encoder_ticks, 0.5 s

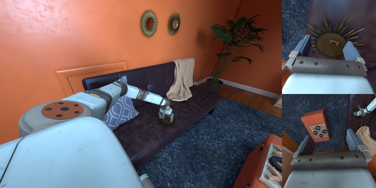R joints 161 1 -120 62 -18 108 -127, 432 23 1288, 0 0 -100, 0 100 0, 94. L joints 67 51 -94 71 -88 58 -143, 657 463 472, 6 -16 -99, -34 93 -17, 94. Torso joints 13. Camera 118 74 1107, 48 71 -52, 83 -56 0
3875,2054,679,2752,1845,3273,599,94,2810,2633,975,2850,1043,2710,421,94,13

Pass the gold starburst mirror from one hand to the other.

3875,2054,679,2752,1845,3273,599,94,2843,2614,938,2829,976,2773,373,94,13
